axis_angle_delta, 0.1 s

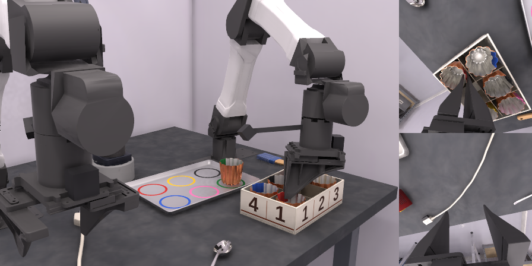R 398 -294 121, -3 -1 -100, -3 100 -1, 75. L 393 155 52, 5 -10 -99, -75 65 -10, 7. Camera 878 -463 386, -74 61 -27, 64 77 0

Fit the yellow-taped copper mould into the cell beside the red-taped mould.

right position: 0.0 0.0 0.0
left position: -0.2 0.1 0.2
